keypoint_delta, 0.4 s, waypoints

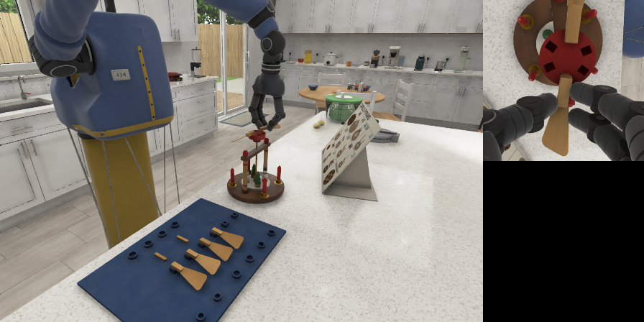R 88 282 934, -3 100 9, -74 -9 66, 10, tips 0 -17 176, 15 15 177, -15 16 178. Base. Camera 530, 0 42 91, 100 0 0

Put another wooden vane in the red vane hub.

R507500491489500501514502495t500504498i500497499m500496499 B500500500
